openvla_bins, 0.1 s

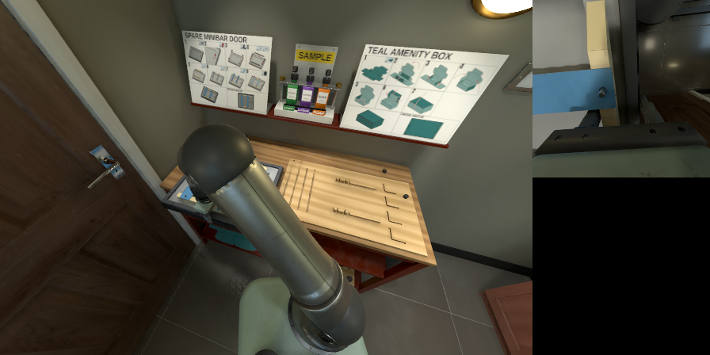R -220 150 748, 0 66 75, -31 71 -62, 61. Base. Camera 697, 0 -66 -75

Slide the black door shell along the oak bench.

128 125 131 128 128 128 119 128 128 128
